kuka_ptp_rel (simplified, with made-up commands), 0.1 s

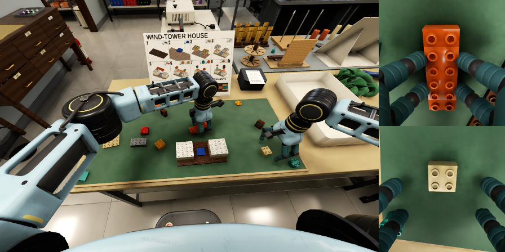R joints 99 89 -109 128 83 -82 28, 353 -342 54, 0 0 -100, 98 20 0, 74, tips 19 -45 131, 19 45 131, -19 45 131, -19 -45 131. L joints 81 -3 -92 64 82 -84 85, 481 -80 32, 0 0 -100, -95 -30 0, 25, tips 18 20 130, 19 -21 131, -19 -20 131, -19 21 131. Torso joints 641. Base. Head -4 54. Camera 126 -7 532, 58 -4 -81, -7 -100 0

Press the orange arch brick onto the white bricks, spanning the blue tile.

L: GRIP(9.3)
L: SET_thumb({thumb_x 0.0, thumb_y 1.0, thumb_z 0.4})
